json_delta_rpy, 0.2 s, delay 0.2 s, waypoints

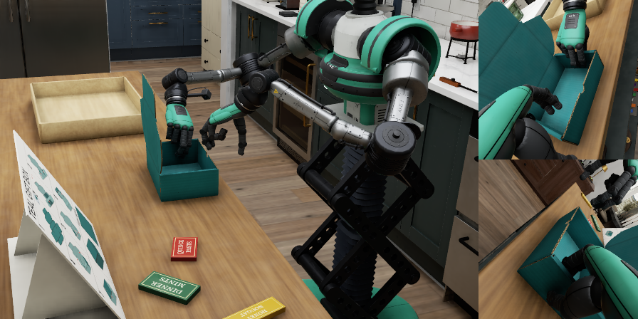R 530 -105 890, 23 12 -97, -8 99 11, 7, tips 17 36 124, 23 59 126, 6 58 124, -10 44 56, -22 42 51. L 461 106 979, -1 -2 -100, -72 70 -1, 70, tips 14 -4 124, 24 -89 125, 6 -90 125, -10 -40 66, -22 -39 60. Base. Camera 930 1478 1552, -32 -87 -39, -94 34 2

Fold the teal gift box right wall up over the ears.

{"right": {"position": {"x": 0.1, "y": -0.3, "z": 23.6}, "rotation": {"roll": 0.1, "pitch": 0.0, "yaw": -0.1}, "grip": 0.18, "thumb": {"thumb_x": -0.7, "thumb_y": -6.4, "thumb_z": 0.5}, "index": {"index_x": 0.0, "index_y": 6.4, "index_z": -0.3}, "middle": {"middle_x": 0.0, "middle_y": 6.0, "middle_z": 0.4}, "ring": {"ring_x": -0.1, "ring_y": -0.5, "ring_z": 0.9}, "little": {"little_x": 0.5, "little_y": 0.0, "little_z": 0.0}}, "left": {"position": {"x": 0.7, "y": -1.0, "z": -1.0}, "rotation": {"roll": 0.2, "pitch": 0.1, "yaw": -0.3}, "grip": 0.74, "thumb": {"thumb_x": -0.1, "thumb_y": 0.1, "thumb_z": 0.1}, "index": {"index_x": 0.4, "index_y": 0.1, "index_z": -0.4}, "middle": {"middle_x": -0.9, "middle_y": -0.7, "middle_z": 0.0}, "ring": {"ring_x": -0.1, "ring_y": -0.2, "ring_z": -0.6}, "little": {"little_x": 0.2, "little_y": 0.1, "little_z": 0.0}}, "base": {"forward": 0.0, "left": 0.2, "turn_left": 0.0}}
